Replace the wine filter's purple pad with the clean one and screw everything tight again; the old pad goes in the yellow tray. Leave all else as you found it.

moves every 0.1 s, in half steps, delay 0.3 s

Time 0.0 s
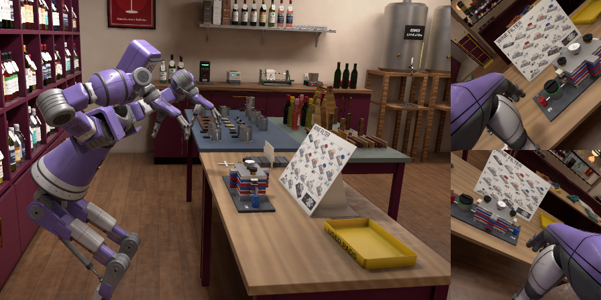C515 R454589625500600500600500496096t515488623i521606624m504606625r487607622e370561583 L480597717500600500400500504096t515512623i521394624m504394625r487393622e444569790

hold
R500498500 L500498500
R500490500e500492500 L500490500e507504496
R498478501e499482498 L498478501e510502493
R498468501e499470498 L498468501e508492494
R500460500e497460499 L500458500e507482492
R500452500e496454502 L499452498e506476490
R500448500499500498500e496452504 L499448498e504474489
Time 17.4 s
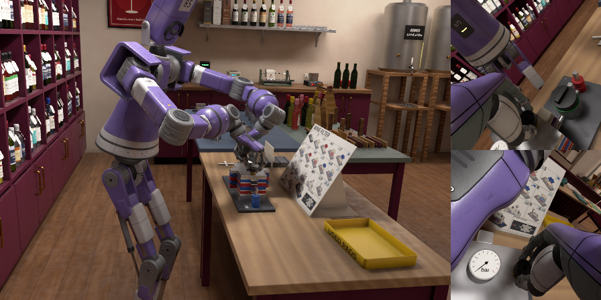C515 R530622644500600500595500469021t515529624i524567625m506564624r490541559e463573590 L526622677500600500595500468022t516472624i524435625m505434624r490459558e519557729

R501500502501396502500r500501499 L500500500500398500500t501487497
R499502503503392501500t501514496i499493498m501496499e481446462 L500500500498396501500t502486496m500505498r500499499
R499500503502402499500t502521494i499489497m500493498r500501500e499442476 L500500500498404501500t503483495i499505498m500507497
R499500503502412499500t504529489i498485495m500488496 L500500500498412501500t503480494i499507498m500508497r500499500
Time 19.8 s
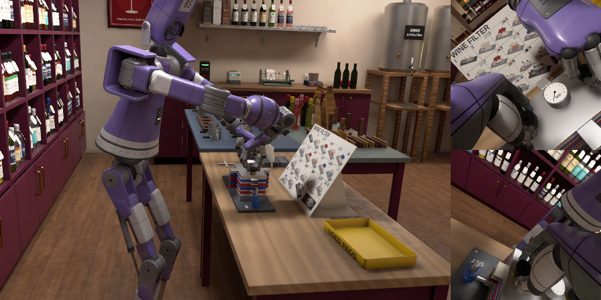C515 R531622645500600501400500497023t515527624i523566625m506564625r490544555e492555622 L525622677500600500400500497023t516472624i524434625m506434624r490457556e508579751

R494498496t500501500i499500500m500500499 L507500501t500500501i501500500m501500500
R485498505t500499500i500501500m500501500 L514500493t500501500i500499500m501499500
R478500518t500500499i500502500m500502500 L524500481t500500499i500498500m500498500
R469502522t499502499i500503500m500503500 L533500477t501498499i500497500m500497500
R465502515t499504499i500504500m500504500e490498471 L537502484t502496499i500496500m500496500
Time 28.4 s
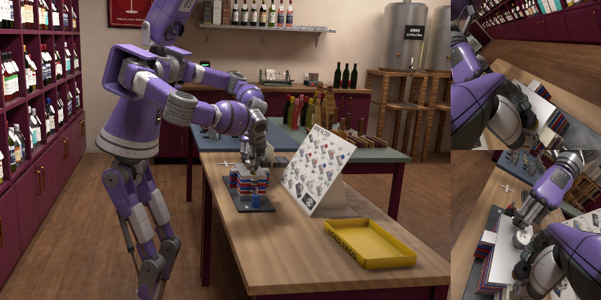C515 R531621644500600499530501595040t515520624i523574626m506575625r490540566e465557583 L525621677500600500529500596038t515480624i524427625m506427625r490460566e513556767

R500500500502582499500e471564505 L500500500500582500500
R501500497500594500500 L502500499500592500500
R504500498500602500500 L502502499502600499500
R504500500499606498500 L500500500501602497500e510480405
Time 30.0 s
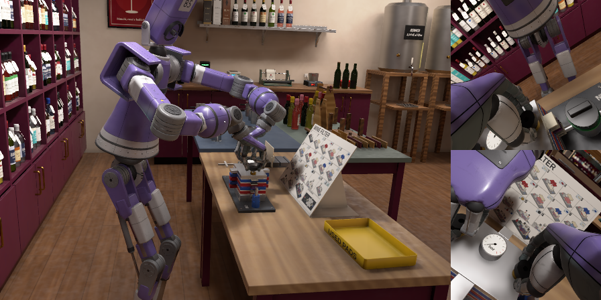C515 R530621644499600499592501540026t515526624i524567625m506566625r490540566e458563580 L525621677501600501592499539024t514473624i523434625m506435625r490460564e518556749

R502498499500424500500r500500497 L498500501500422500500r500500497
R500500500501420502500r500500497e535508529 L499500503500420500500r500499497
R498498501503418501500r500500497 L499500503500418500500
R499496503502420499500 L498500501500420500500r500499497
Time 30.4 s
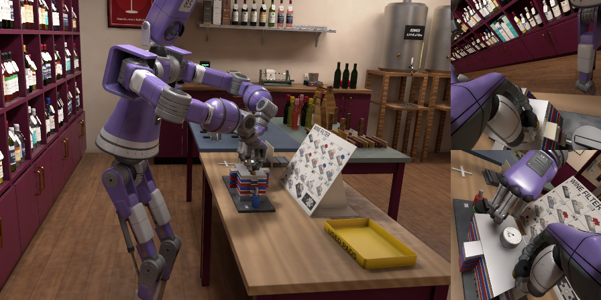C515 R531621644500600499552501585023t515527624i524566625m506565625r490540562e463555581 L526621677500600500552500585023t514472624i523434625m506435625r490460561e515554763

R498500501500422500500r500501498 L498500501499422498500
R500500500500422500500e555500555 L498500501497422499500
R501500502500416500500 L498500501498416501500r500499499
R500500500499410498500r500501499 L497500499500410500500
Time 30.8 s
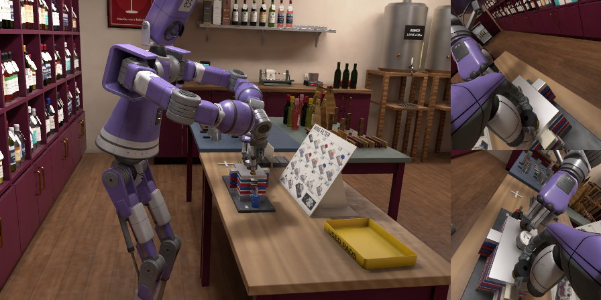C515 R531621644500600500503500600023t515527624i524566625m506565625r490540559e470557587 L526621677500600501503499600023t514472624i523433625m506435625r490459558e513551769

R500500500499404498500 L497498499499402498500
R500498500497396499500e556486593 L499498498499394498500
R500498500498386501500t503515496r500501499 L499498498499386498500
R502500499497386499500 L499498498501386497500
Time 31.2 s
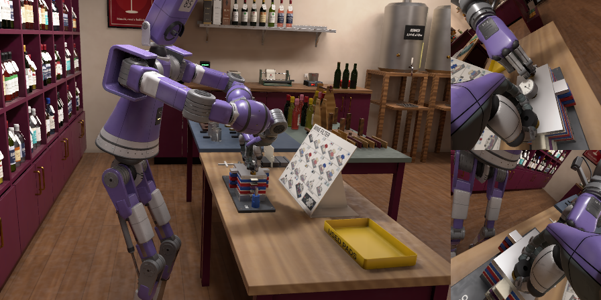C515 R531621644500600501438499579023t515527624i524566625m506565625r490542557e484557605 L525621677499600501439499579023t515472624i523433625m506435625r490458556e510561770

R500500500497406499500 L499498498501404497500
R502494499497448499500e512484523 L499492498501448497500
R501492497 L500490500e506498481
Rt501513497m500495498 L500494500502498499500t501488497i500506499m500507498r500499500
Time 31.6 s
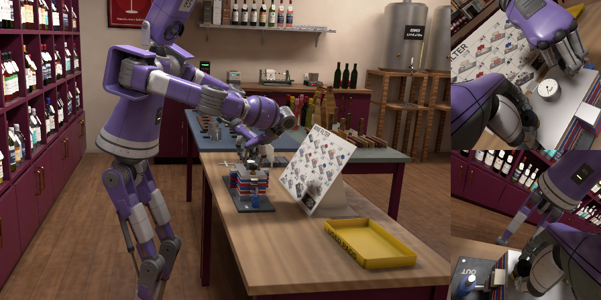C515 R531621645500600501401500510023t516527624i524566625m506565625r490543556e491555621 L525621677499600499401499511023t516472624i523433625m506435625r490458556e511573753

R500500500t501510498i498493498m500496499 Lt500491498i500505499m500506498
hold
hold
R500498500500540500500i499493498 L500498500500540500500
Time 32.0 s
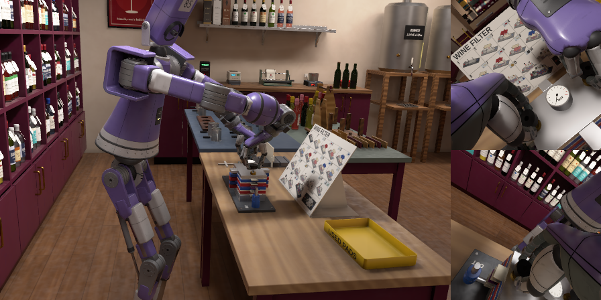C515 R531619644500600500400500497023t516527624i524566625m506565625r490543556e492553621 L525619677500600500400500497023t516473624i524433625m506435625r490457556e511573751

R500498500500580500500 L500498500500580500500
R499496498500600500500t501512497e473510437 L501496502500600500500t501489498e493448589
R498496501500598500500t501514496i499492498m500495498 L498496501500600500500t501487497i499506499m499507497
R499496498500600500500t501515496i499491498 L500492500498602501500t501485496i499507498m499508497
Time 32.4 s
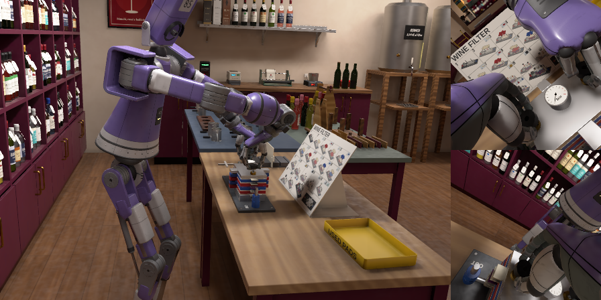C515 R531619644500600500401500516024t516526624i523566625m506564625r490543556e490554617 L525619677500600500401500516024t515473624i524434625m507435625r490457556e511570758

R499498498502598499500t501516496m500494498e447506412 L500496500499600503500
R500494500502590499500 L500494500498592501500t501484496i499508498m500509497
R500496500502584499500 L500494500498584501500e514438506
R508500503502564499500 L512496501497564499500
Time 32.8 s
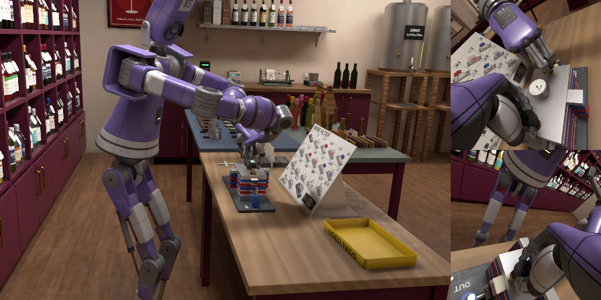C515 R531619644500600499430501571024t516527624i524566625m506565625r490543556e484556606 L525619677500600501430499571023t515473624i524434625m506435625r490457556e510562769

R524500504502530499500t501513497 L529496504497530499500
R536508509t501512497i499492497m499495498 L536506504498508501500
R537518511t501507498i499494498m500497499 L538516503t500489497i499506499m500506498
R527522509500500500500m500498499 L530522501t500492498i499504499m500505498
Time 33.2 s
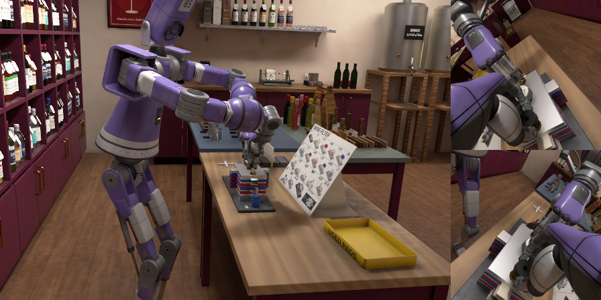C515 R531618644500600499482501598023t516527624i524566626m507565625r490543556e474556592 L526618677500600501481499598023t515473624i524434625m506436625r490457556e512551772

R513522503t501509498m500497499 L515522499
R502518499t501511498 L503518501t500492498
R500512500 L498514501m500505499
R501506502t500506499i500497499m500498499 L500508500t500496499i500502499m500502499
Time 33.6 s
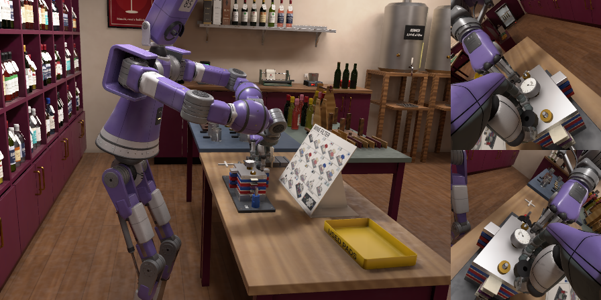C515 R538621647500600500485500599024t516526624i524565625m506565625r490543556e479559598 L533621678500600500485500599024t515473624i524434625m506436625r490457556e512552770

Rt500499500i500499500m501500500 Lt500499500i500499500m500500499
R500502500i500501500m500501500 Lt500501500m500499500
Rt500498500i500502500m500502500 Lt500501500i500498500m500498500
Rt500498500i500502500m500503500 Lt500502500i500498500m500498500
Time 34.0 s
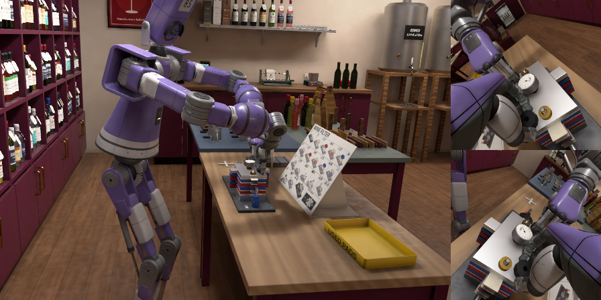C515 R539624646500600500485500599025t516526624i524566625m506565625r490543556e479560599 L533624678500600500485500599025t515474624i524434625m506435625r490457556e512553770

Rt500497500i500503500m500503500 Lt500503500i500497500m500497500
Rt500495500i500506500m500507500r500499504 Lt500505500i500494500m500493500r500502504
Rt500497500r500498506 Li500495500r500501505
Rr500497507 Lr500501505
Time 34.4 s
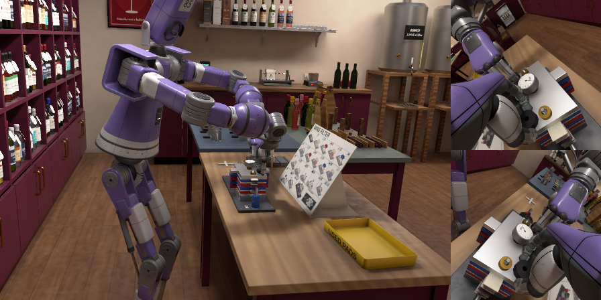C515 R539624646500600500485500599030t516523624i524568625m506568625r490543556e479560599 L533624678500600500485500599029t515476624i524431625m506433625r490457556e512553770

Rr500499505 Lm500498500r500501505
Rr500500504 Lr500501505
Lr500501504
hold
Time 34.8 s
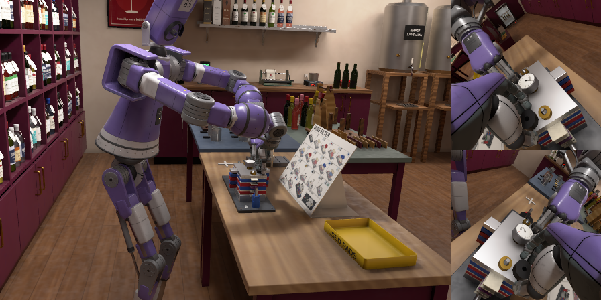C515 R539624646500600500485500599039t515520624i524574625m506574625r490540563e479560599 L533624678500600500485500599039t515480624i524426625m506426625r490458561e512553770

hold
R500476500e501480493 L500488500
R497452499501500497500 L500474500
R488446499503500487500 L500462500
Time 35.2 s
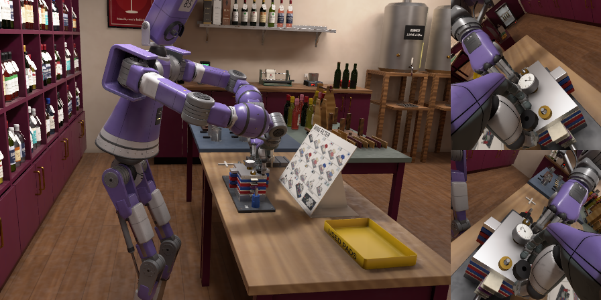C515 R539624646500600500485500599039t515520624i524574625m506574625r490541565e479560599 L533624678500600500485500599040t515481624i524426625m506426625r490460566e512553770

R473460500503500479500 L500460500501500502500e504476503
R454472503505500470500 L510468497499500507500e505480497
R433480505505500466500 L520478495497500513500e508488489
R419488507505500466500 L533488490499500516500
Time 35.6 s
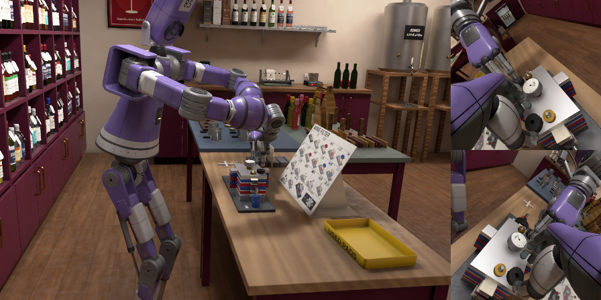C515 R536615647508600501485500599039t515520624i524574625m506574625r490541566e475555591 L533617678500600500485500599040t515481624i524426625m506426625r490460566e512549771

R413490510507500465500 L542490486499500516500
R420494511507498465500e412496450 L544492485496500515500
R428500512505498466500e419496463 L543496483496500515500
R437510514506500468500e426504472 L538498483498500514500
